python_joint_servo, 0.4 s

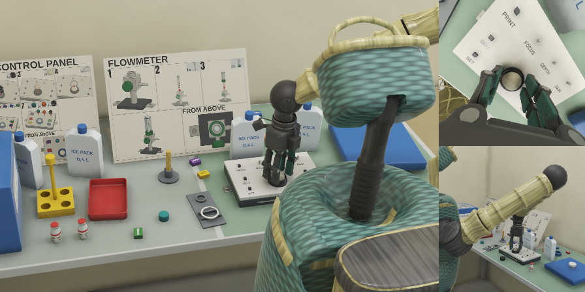R joints 133 30 42 123 114 54 40, 601 -100 71, 0 0 -100, 48 -87 0, 47. Torso joints 507. Camera -678 508 1109, 78 -27 -57, -30 -95 4
arm.servo_j([2.325, 0.522, 0.731, 2.142, 1.986, 0.943, 0.698])
arm.gripper.move(0.047)
torso.move(0.507)

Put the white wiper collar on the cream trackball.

arm.servo_j([2.351, 0.519, 0.800, 2.134, 2.041, 1.009, 0.579])
